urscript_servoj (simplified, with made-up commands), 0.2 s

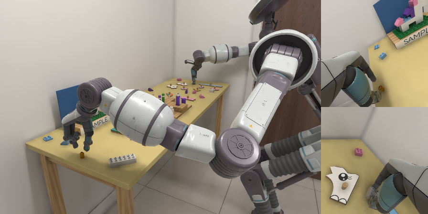R joints 117 71 -89 103 -131 89 -80, 742 -544 29, 0 0 -100, 42 -91 0, 13, tips 21 35 153, 23 81 155, 9 54 88. L joints 47 62 14 88 60 -75 -1, 699 727 58, 0 0 -100, -99 -13 0, 17, tips 22 -32 153, 23 -84 155, 9 -54 93. Torso joints 279. Base. Camera 92 1189 461, 46 -82 -34, -87 -49 -1
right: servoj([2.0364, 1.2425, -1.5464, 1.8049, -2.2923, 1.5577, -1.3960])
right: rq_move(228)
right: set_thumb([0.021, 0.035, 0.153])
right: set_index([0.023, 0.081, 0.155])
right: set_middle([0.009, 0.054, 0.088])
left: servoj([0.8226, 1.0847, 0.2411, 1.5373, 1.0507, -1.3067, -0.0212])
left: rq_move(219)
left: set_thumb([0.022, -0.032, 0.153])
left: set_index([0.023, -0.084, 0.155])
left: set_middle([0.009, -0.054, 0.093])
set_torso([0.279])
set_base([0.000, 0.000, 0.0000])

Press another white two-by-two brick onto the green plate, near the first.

right: servoj([2.0693, 1.2383, -1.5175, 1.8213, -2.2688, 1.6087, -1.4236])
right: rq_move(255)
right: set_thumb([0.023, 0.047, 0.150])
right: set_index([0.025, 0.069, 0.152])
right: set_middle([0.009, 0.054, 0.084])
left: servoj([0.8226, 1.0846, 0.2410, 1.5364, 1.0510, -1.3063, -0.0220])
left: set_thumb([0.022, -0.031, 0.153])
left: set_middle([0.009, -0.054, 0.094])
set_base([0.000, 0.000, 0.0002])
